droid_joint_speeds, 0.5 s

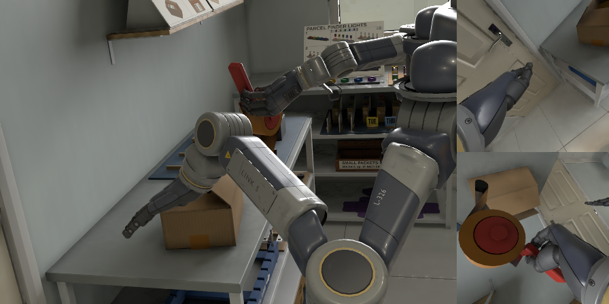R joints 79 90 -87 131 36 -46 -59, 509 -247 334, 95 -31 0, 24 75 -62, 16, tips 16 31 124, 20 63 126, 6 61 125, -12 58 120, -28 57 108. L joints 63 68 -70 109 56 -82 27, 498 249 213, 0 0 -100, -99 15 0, 25, tips 55 -104 72, 27 -139 102, 4 -149 107, -17 -142 101, -41 -119 89. Torso joints 548. Base. Camera 106 1021 668, 33 -88 -33, -94 -31 -11

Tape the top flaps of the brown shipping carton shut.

[0.13, 0.43, 0.31, -0.27, 0.92, 0.38, -0.43, 1.00, 0.000, 0.000, 0.000, 0.000, 0.000, 0.000, 0.000, 0.000, 0.000, 0.000, 0.000, 0.000, 0.000, 0.000, 0.000, -0.47, -0.08, -0.18, 0.01, -0.50, 0.12, 0.48, 0.71, -0.003, -0.001, 0.004, 0.000, -0.005, -0.006, -0.001, -0.004, -0.004, -0.001, -0.003, -0.003, 0.001, -0.005, -0.007, -0.001, 0.000, 0.000, 0.000]
